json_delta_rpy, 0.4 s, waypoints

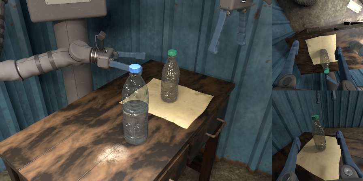R 360 212 165, 47 88 -12, 88 -47 -1, 124. L 562 430 270, 0 0 -100, 21 -98 0, 124. Camera 1129 -103 531, -80 31 -51, 36 93 -1

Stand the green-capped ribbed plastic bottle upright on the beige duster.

{"done": true}
